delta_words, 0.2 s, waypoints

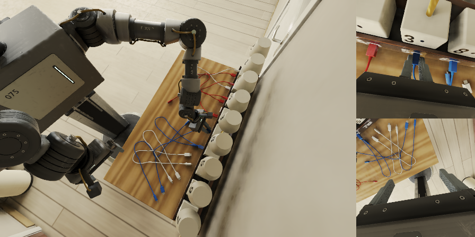R -254 517 39, 0 100 0, -67 0 -74, 110. L 122 841 239, 55 79 -27, -45 0 -89, 16. Camera 1728, -4 94 34, 100 4 0

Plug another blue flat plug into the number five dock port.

R right 2 tipaway 0 L right 0 tipaway 0 open 9
